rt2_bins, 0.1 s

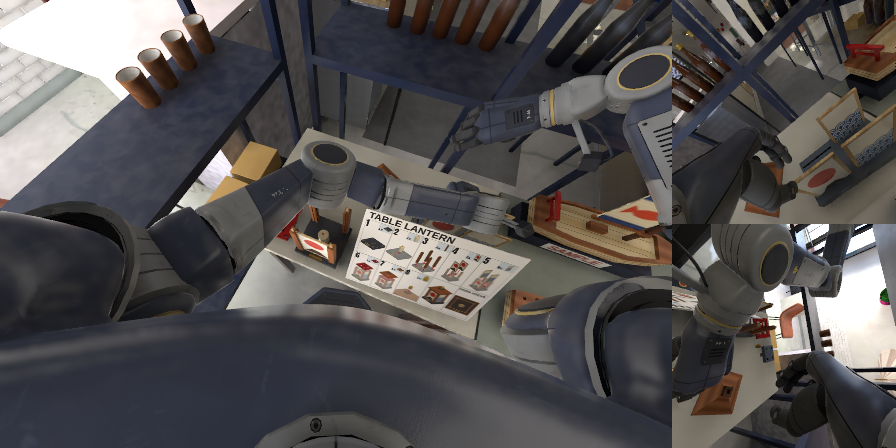R 502 -242 403, 47 17 -87, -34 94 0, 24, tips 15 27 124, 23 66 126, 7 66 125, -10 40 66, -22 39 59. L 422 -290 225, 5 1 -100, -95 32 -4, 24, tips 15 -27 124, 23 -67 125, 6 -66 125, -10 -40 66, -22 -39 60. Base. Head 8 67. Camera 92 4 806, 38 6 -92, 14 -99 0

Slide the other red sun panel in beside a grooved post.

0 128 128 128 128 128 128 188 128 128 128 128 128 128 128 128 128 128 128 128 128 128 128 128 125 118 128 127 130 190 128 128 128 128 128 128 128 128 128 128 128 128 128 128 128 128 128 128 128 128
